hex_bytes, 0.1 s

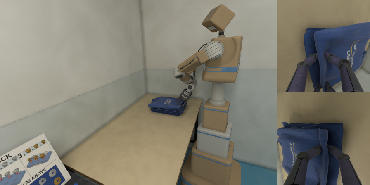R 422 602 1436, -35 87 35, 77 48 -42, 0, tips 0 -7 146, 0 10 148. L 355 601 1314, -38 88 29, -77 -47 42, 3, tips 0 8 147, 0 -11 148. Base. Camera 692, -3 31 95, 100 9 0

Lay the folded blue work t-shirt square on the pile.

803805802800800800FFF8008008008008008008067FF805800800800FFF800800800800800800800800800
